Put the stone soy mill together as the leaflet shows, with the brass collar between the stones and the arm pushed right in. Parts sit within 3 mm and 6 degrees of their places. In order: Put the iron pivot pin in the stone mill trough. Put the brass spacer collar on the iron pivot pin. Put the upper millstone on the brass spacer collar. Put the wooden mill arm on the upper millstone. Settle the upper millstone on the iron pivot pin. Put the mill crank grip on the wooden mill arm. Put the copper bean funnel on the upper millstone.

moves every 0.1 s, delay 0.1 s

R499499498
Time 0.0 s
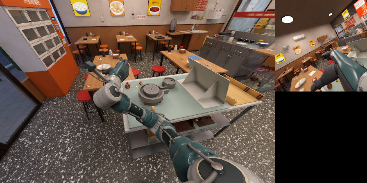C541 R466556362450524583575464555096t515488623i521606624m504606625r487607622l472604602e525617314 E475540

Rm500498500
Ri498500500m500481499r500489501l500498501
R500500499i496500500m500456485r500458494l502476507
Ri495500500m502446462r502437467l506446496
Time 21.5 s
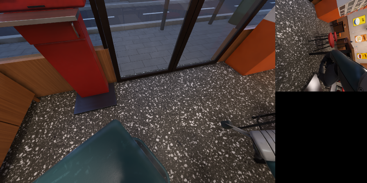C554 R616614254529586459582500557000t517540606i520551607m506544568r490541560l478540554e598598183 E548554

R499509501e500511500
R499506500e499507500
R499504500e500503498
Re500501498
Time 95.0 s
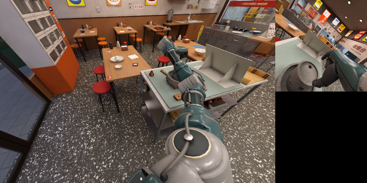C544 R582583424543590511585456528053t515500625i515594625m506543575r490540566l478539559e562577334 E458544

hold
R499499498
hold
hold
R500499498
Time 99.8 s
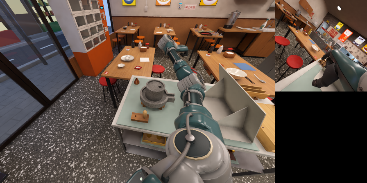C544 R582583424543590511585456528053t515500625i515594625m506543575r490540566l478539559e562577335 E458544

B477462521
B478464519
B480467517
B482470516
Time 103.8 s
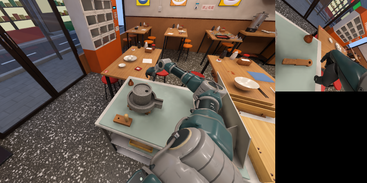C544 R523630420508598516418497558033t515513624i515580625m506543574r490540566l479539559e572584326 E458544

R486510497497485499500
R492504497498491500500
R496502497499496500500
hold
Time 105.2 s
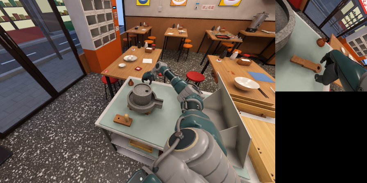C544 R519642420506599513408500540025t515519624i515575625m506543574r490540566l479539560e563591329 E458544

R500507499t500504500i500496500
hold
R500500499t500504500i500496500r500500499
Rt500504500i500496500
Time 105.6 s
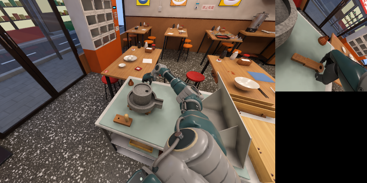C544 R519645420506599513408500540020t515522624i515571625m506543575r490540567l479539560e563592329 E458544

Ri500496500
Rt500504500i500496500
Rt500504499i500495499m500500499l500500499
Rt501517495i502483495m500500497r500500498l500500498
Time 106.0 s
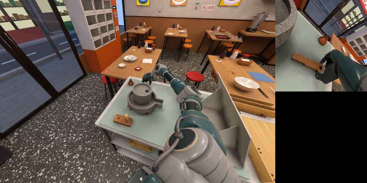C544 R519645420506599513408500540016t515525624i515569625m506543574r490540566l479539560e562592329 E458544

Rt502529490i504472489r500500497l501500497
Rt503531488i505469487m500500497r500500497
Rt503532488i506468487m500500497r500500497l501501497
Rm500500497r500500497
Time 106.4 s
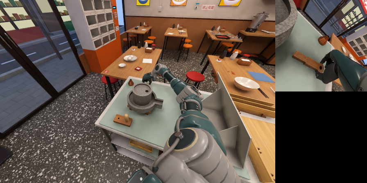C544 R519645420506599513408500540013t516527624i516567625m506543570r490540562l479539556e562592329 E458544

R500497498m500500497r500500497l500500498
R500490498i505469487m500500497r500501497l500500498
R500481498
R498473498500499500500m500500497r500501497l500501498
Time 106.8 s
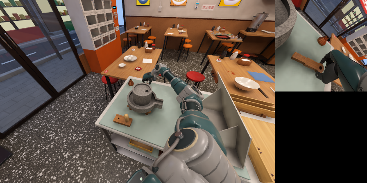C544 R519641420506599513408500540013t515527624i518567625m506543567r490541559l479540554e563591329 E458544

R494468499500497500500
R485465501500492500500
R474463503499487500500t505532488m500501498r500501499l500501499
R466463504499483500500
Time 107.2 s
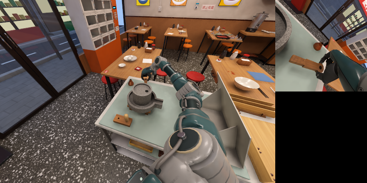C544 R513627422505599513404501530013t514527624i519567625m506544564r490541557l478541552e558587333 E458544

R461464501500480500500
R458470494500476500500t506532488r499501499l500500499
R455476486500473500500
R454484479500472500500
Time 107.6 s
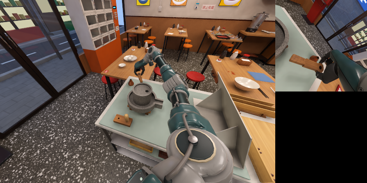C544 R496615420500599514400500496014t516527624i519567625m506544563r490542556l478542551e540580340 E458544

R454491474500471499500
R456496469500471499500
R457498466499472500500
R461500463499473500500
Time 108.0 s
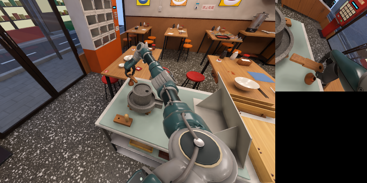C544 R477613409495599513410501456014t516527624i519567625m506544563r489543556l478542551e528578342 E458544

R463500460499474500500
R468500456500475500500t506532487m500501500e490510497
R472499453500477500500
R478499454499480500500
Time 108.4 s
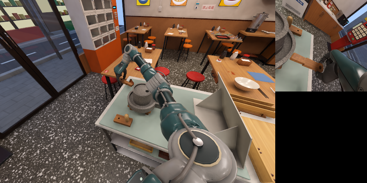C544 R463613392491599511432502427014t518527624i519567625m506545563r489543556l478542551e523583341 E458544

R483499457499484500500
R494500469499489500500e507507498
R504500481e514501500
R508499492499499500500e512497501
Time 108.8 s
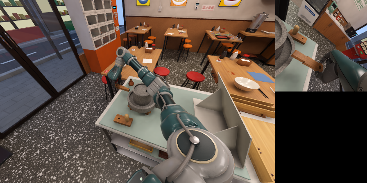C544 R459613379490599509445502416014t519527624i519567625m506545563r489543556l478542551e527586340 E458544

R506499495
hold
R500499498500500500500
hold
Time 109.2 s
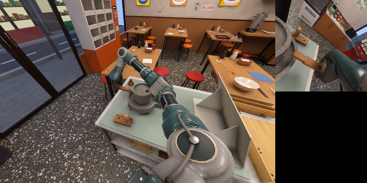C544 R460613378490599508445501416014t519527624i519567625m506545563r489543556l478542551e528586340 E458544

hold
hold
R503498496500496501500
R505497493501492502500e504497501
R506496492501491502500e506495501
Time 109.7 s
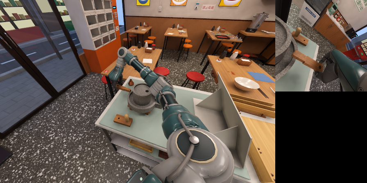C544 R461613377488599508449501414014t519527624i519567625m506545563r489543556l478542551e529586340 E458544

R505496494501492502500e505494501
R503497495500495501500t502531488
R501498497500497500500
R501499498
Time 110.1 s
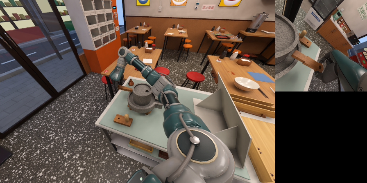C544 R463612376486599507457500410014t519527624i519567625m506545563r489543556l478542551e531584340 E458544

hold
hold
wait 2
R503499496
R506499494501499501500e511498500
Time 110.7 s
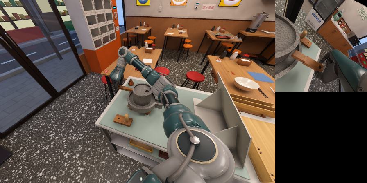C544 R463612376486599507458501409014t519527624i519567625m506545563r489543556l478542551e531584340 E458544

R508499494e514496500
R509499495e512496500
R506499496e506498500
R504499497e503499500
